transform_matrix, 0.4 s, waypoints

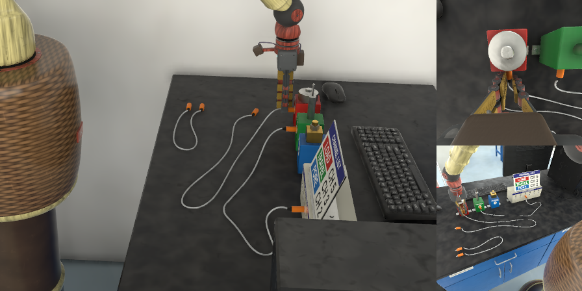R 711 384 64, 3 0 -100, -2 -100 0, 12. Base. Camera 545 -1491 964, -1 87 -48, 100 2 2
matrix: 0.999 -0.018 0.028 0.711 -0.018 -1.000 0.001 0.384 0.028 -0.001 -1.000 0.064; gripper: 0.012
base: 0.000 0.000 0.000

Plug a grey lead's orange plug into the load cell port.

matrix: 0.999 -0.018 0.027 0.710 -0.018 -1.000 -0.001 0.384 0.027 0.000 -1.000 0.065; gripper: 0.025
base: 0.000 0.000 0.001
